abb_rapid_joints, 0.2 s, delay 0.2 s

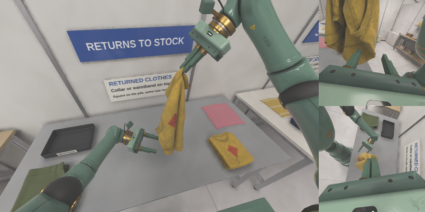R joints 78 43 -40 97 150 -124 -16, 441 -176 653, 5 61 -79, 88 34 32, 2. L joints 37 0 -36 43 141 -108 -70, 396 -64 300, -41 -91 -9, -91 41 1, 60. Torso joints 575. Base. Head -12 42. Camera 98 -18 820, 73 -16 -67, -21 -98 0
T_ROB_R: MoveAbsJ [78.0,43.2,-39.6,97.1,150.1,-124.2,-15.8], vmax, fine, tool0;
T_ROB_R: g_MoveTo 2.4;
T_ROB_L: MoveAbsJ [37.2,0.2,-35.8,42.8,140.9,-107.8,-70.3], vmax, fine, tool0;
T_ROB_L: g_MoveTo 59.6;
Set_torso [575.4];
Set_base [0.0,0.0,0.0];
Set_head [-12.1,42.1];

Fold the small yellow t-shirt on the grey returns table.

T_ROB_R: g_MoveTo 0.2;
T_ROB_L: MoveAbsJ [36.8,0.2,-35.9,43.6,140.4,-107.2,-70.2], vmax, fine, tool0;
